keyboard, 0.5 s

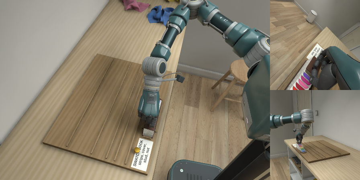R 116 740 480, -1 100 -5, -9 -5 -99, 1, tips 18 34 106, 19 56 108, 6 45 63, -10 43 56, -22 41 51. Base. Camera 815, 6 75 65, 100 -7 0

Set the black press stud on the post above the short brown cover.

> a1 r2 z5 thumb 0 -8 2 index -1 10 3
